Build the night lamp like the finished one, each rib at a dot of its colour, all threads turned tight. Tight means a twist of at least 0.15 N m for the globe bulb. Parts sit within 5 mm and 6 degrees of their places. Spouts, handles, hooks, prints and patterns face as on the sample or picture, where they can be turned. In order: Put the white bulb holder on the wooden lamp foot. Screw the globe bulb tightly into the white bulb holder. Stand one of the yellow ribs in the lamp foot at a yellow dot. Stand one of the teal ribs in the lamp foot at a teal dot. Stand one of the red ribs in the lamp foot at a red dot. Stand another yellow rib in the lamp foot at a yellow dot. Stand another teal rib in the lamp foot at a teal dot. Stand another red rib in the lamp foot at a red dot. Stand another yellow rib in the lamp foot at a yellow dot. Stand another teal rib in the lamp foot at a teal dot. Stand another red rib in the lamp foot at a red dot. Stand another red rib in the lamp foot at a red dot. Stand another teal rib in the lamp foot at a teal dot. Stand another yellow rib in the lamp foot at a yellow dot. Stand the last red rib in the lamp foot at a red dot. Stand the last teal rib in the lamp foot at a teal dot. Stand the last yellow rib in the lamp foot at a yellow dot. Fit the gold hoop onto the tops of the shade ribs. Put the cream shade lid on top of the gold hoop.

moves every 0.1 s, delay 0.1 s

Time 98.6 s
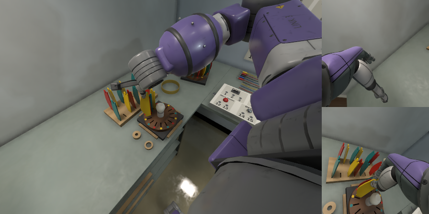C549 R485585342498600509478490597000t515539624i517552625m506545563r490543556e560517336 L387534262500600500565500424096t515512623i521394624m504394625r487393622e391528182 E459549

R500511500
R500512500
R500509500
R500506500
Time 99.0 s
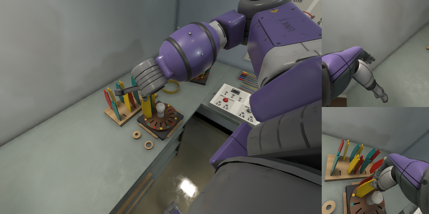C549 R485591342498600510479490597000t515539624i517552625m506545563r490543556e559519337 L387534262500600500565500424096t515512623i521394624m504394625r487393622e391528182 E459549

hold
hold
hold
R500502500t505522490i504478489
R500504500
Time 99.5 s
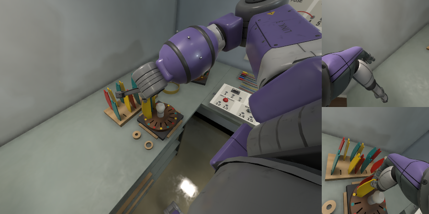C549 R485592342498600510479490597000t515539624i517552625m506545563r490543556e559520337 L387534262500600500565500424096t515512623i521394624m504394625r487393622e391528182 E459549

R500507499
R501509499501500500500
R501511499
R501512498501500500500
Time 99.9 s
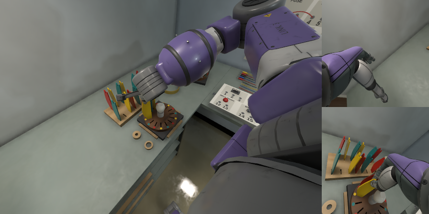C549 R485594342498599511479489597000t516540623i517552625m506545563r490543556e558521337 L387534262500600500565500424096t515512623i521394624m504394625r487393622e391528182 E459549

R501509499e501509501
R501507499e502510500
R501505500500500500500
hold
